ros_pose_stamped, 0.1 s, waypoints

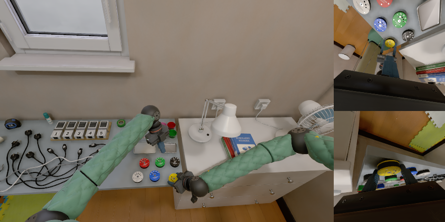R 523 248 823, 49 42 -76, -64 77 0, 59. L 597 316 1006, -35 -29 -89, 64 -77 0, 0. Camera 166 377 1719, 70 -10 -70, -8 -99 7
right_pose: {position: {x: 0.5229, y: 0.2482, z: 0.8226}, orientation: {x: -0.321, y: 0.883, z: 0.120, w: 0.322}}
right_gripper: {position: 0.0588}
left_pose: {position: {x: 0.5965, y: 0.3160, z: 1.0058}, orientation: {x: 0.913, y: 0.333, z: -0.220, w: 0.081}}
left_gripper: {position: 0.0000}

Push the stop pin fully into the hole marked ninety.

right_pose: {position: {x: 0.5238, y: 0.2484, z: 0.8199}, orientation: {x: -0.316, y: 0.885, z: 0.116, w: 0.323}}
right_gripper: {position: 0.0446}
left_pose: {position: {x: 0.5968, y: 0.3158, z: 1.0054}, orientation: {x: 0.913, y: 0.333, z: -0.220, w: 0.079}}
left_gripper: {position: 0.0005}
